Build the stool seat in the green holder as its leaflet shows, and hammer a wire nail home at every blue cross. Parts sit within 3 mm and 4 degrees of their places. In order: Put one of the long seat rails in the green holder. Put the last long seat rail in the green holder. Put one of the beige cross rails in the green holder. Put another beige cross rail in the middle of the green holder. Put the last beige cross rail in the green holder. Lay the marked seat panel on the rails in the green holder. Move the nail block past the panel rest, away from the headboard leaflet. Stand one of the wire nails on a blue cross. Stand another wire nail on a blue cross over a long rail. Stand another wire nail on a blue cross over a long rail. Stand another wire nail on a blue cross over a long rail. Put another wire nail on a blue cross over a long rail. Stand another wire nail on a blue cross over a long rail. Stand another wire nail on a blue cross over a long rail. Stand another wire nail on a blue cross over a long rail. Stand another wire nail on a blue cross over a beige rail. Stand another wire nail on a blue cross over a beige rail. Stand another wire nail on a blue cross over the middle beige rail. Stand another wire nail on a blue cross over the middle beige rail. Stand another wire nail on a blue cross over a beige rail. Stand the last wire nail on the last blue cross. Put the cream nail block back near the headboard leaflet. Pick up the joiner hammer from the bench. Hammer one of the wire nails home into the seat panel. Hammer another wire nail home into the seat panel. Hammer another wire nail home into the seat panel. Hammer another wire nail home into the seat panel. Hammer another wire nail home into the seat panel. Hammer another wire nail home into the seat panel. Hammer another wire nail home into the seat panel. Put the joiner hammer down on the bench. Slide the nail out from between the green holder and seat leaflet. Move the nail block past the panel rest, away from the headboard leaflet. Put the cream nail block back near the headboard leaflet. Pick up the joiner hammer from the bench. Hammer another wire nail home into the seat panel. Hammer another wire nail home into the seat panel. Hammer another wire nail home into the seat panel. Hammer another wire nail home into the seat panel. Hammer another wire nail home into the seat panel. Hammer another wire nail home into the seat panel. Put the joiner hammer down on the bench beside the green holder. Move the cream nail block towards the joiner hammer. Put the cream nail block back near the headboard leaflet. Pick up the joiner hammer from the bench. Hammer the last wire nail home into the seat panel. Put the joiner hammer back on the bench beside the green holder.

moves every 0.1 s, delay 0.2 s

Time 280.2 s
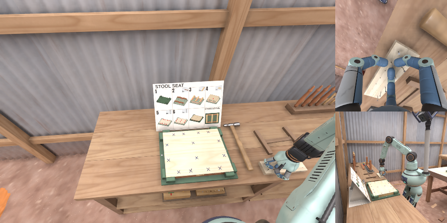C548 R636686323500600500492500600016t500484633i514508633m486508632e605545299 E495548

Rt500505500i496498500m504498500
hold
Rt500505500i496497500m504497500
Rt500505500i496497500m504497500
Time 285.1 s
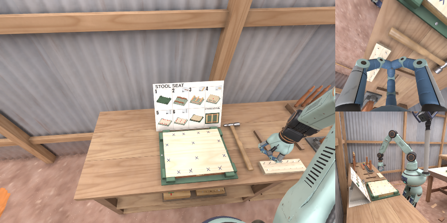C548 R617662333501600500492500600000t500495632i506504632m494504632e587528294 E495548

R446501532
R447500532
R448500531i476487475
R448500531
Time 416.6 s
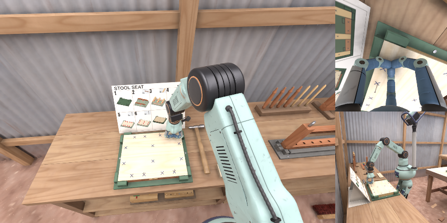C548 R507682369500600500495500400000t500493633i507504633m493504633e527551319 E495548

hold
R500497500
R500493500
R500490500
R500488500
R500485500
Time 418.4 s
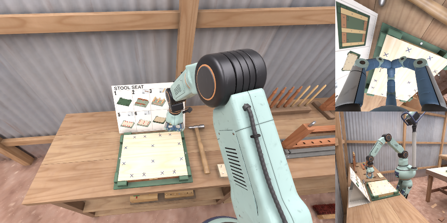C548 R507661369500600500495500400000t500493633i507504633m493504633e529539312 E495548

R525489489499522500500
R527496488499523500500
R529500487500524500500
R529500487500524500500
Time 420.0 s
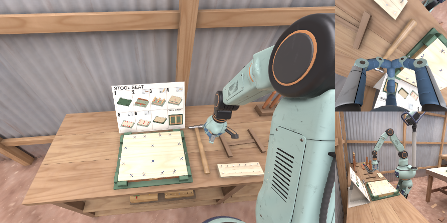C548 R553652349499600500402499481000t500493633i507504633m493504633e552521296 E495548

R529500487500524500500
R529500488500524499500
R528500487500524499500
R528500487500524500500
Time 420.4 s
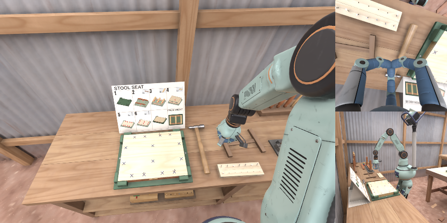C548 R567652343499600501402499522000t500493633i507504633m493504633e558519293 E495548

R528500487499524500500
R528500487499524500500
R529500487500524499500
R529500487500524499500
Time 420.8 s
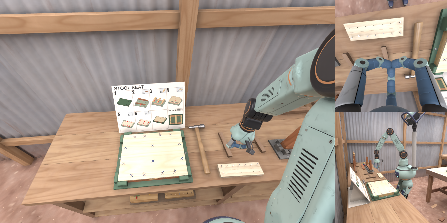C548 R580652337499600500417499556000t500493633i507504633m493504633e564518291 E495548

R528500487500524500500
R528500487500524500500
R528500487499524499500
R529500487499524499500
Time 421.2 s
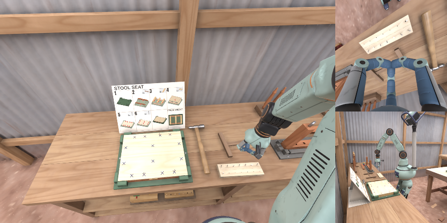C548 R592652332499600501443499582000t500493633i507504633m493504633e569518289 E495548

R528500488500523499500
R528500488500524500500
R529501487500524500500
R528504487500523499500
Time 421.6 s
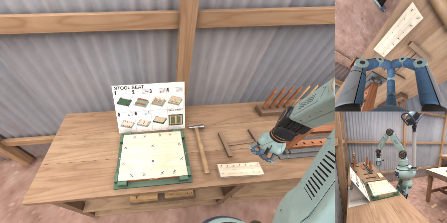C548 R605652326500600501476499597000t500493633i507504633m493504633e575518287 E495548

R523515489500520499500
R517526492500515500500
R510528496500508500500
R504523499500503499500
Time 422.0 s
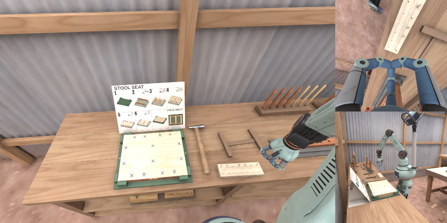C548 R616657322500600501509499600000t500493633i507504633m493504633e582520287 E495548

R500512500
hold
R500500500
hold
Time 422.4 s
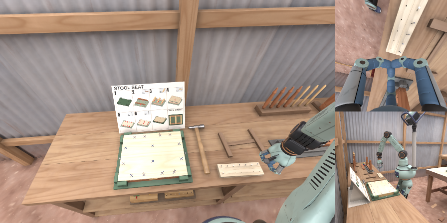C548 R618665321500600501514499599000t500493633i507504633m493504633e588526291 E495548

hold
hold
R500501499502500503500
R500502499505500507500
R501503499508500510500
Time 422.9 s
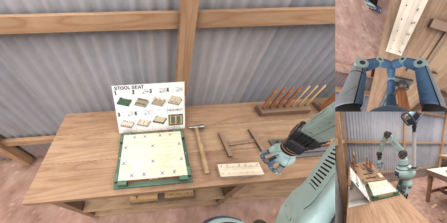C548 R618665321500600501514499599000t500493633i507504633m493504633e588526291 E495548

R501504499510500512500
R501504499512500513500
R501504500512500514500
R502504500512500514500
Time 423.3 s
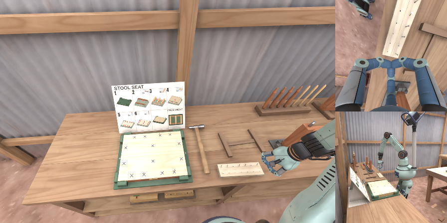C548 R617666321487599511514491599000t500493633i507504633m493504633e594527289 E495548

R502504499513500514500
R501505499513500514500
R501505499512500514500
R501505499512500514500
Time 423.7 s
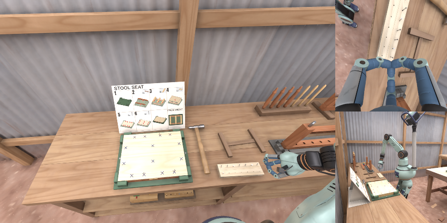C548 R617668321464588530519475595000t500493633i507504633m493504633e605533285 E495548

R501505499512500514500
R501505499512500514500
R501505499512500514500
R501505499512500514500
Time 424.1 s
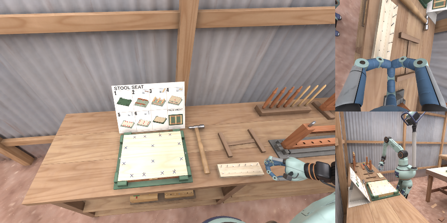C548 R617670321447572544525463590000t500493633i507504633m493504633e617543282 E495548

R500506499512500514500
R500506499512500514500
R500506499513500515500
R501506499512501514500
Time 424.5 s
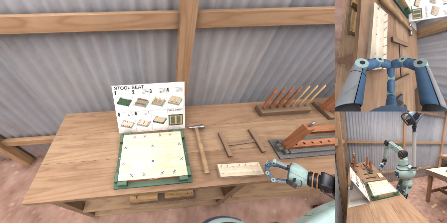C548 R617671321434551555534454582000t500493633i507504633m493504633e628556280 E495548

R500506500512501514500
R500506500511500513500
R500506500510500511500
R500508500507500508500
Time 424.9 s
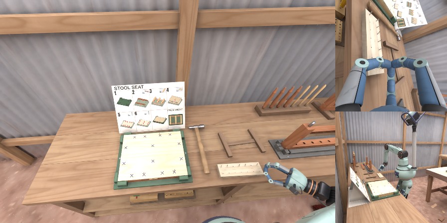C548 R617673321426525562544449574000t500493633i507504633m493504633e636573278 E495548

R499511500504500505500
R499512500
R500512500
R500508500500501500500
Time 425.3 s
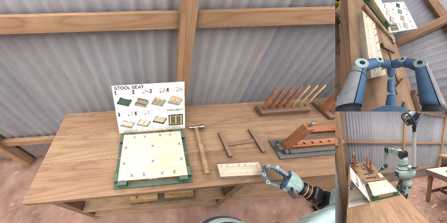C548 R617677321423511563550448569000t500493633i507504633m493504633e638586277 E495548

hold
hold
hold
hold
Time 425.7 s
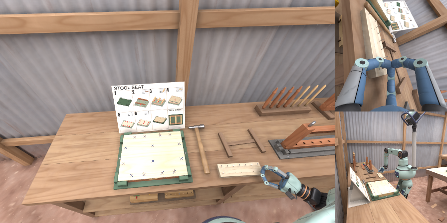C548 R617679321424511564550448569000t500493633i507504633m493504633e639589277 E495548

R499502499
R498504498
R499504499
hold
R500501501
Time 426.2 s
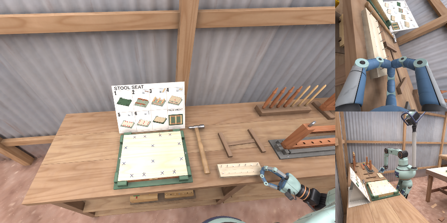C548 R616680321424511564550448569000t500493633i507504633m493504633e639590277 E495548

hold
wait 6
R499501500
R499501501
R500501501
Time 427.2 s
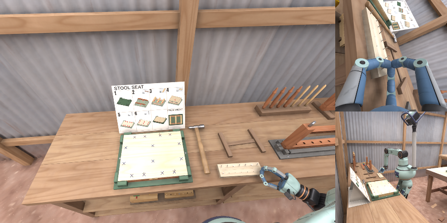C548 R616681321424511564550448569000t500493633i507504633m493504633e639590277 E495548

R500501501
hold
hold
hold
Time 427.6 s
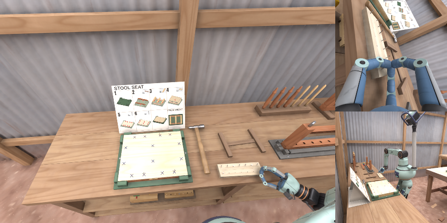C548 R616681321424511564550448569000t500493633i507504633m493504633e639591277 E495548

hold
hold
hold
hold
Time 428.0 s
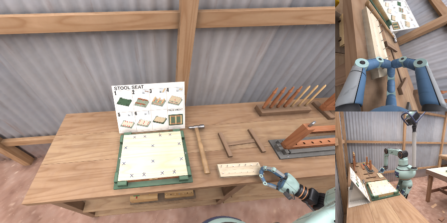C548 R616681321424511564550448569000t500493633i507504633m493504633e639591277 E495548

hold
R501501500
hold
R500502500
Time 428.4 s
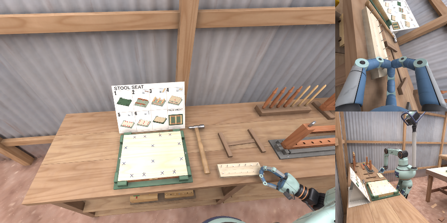C548 R616681321424511564550448569000t500493633i507504633m493504633e639591277 E495548

R500502500
hold
Rt500503498
Rt500502498i496498497m504498497
